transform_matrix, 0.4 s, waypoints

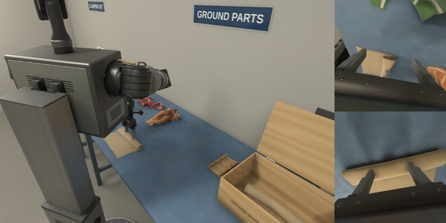R 412 8 42, 0 0 -100, -54 -84 0, 80. L 510 203 85, -22 -36 -91, 85 -53 0, 110. Base. Camera -505 -580 803, 82 30 -49, 34 -94 -1
right matrix: 0.843 -0.538 0.000 0.412 -0.538 -0.843 0.000 0.008 0.000 0.000 -1.000 0.042; gripper: 0.080
left matrix: 0.486 0.845 -0.223 0.510 0.766 -0.535 -0.357 0.203 -0.421 0.002 -0.907 0.085; gripper: 0.110
base: 0.000 0.000 0.000

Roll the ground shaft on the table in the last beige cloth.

right matrix: 0.843 -0.538 0.000 0.387 -0.538 -0.843 0.000 0.024 0.000 0.000 -1.000 0.042
left matrix: 0.486 0.845 -0.223 0.510 0.766 -0.535 -0.357 0.203 -0.421 0.003 -0.907 0.085
